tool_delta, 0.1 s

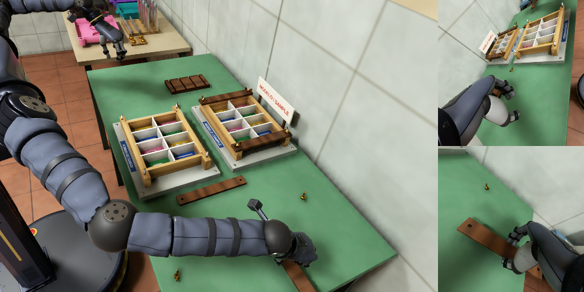R 248 750 389, 0 100 0, 90 0 44, 31, tips 15 21 124, 24 68 126, 6 68 125, -10 42 56, -22 42 51. L -375 629 1160, 0 100 0, -95 0 31, 30, tips 15 -24 124, 24 -70 125, 6 -69 125, -10 -40 66, -22 -39 60. Base. Camera 801, 6 68 73, 100 -9 0

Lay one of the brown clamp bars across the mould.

R506497497500500499485t501513497i499494498m500493498r500500500l501499500 L501501499500500500499t500500500i500500500m500500500l500500500 B500500500
